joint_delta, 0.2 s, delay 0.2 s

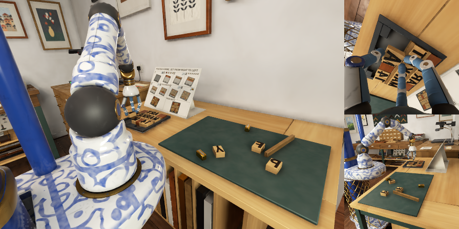R joints -52 44 1 82 -1 54 45, 385 439 68, 0 1 -100, 99 14 0, 35, tips 0 -49 147, 11 8 148, -11 8 148. Torso joints 498. Base. Camera -40 -371 372, 62 70 -36, 73 -68 -7

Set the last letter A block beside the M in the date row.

R445480459573450402556485t500507499i500497499m501495499 B500500500
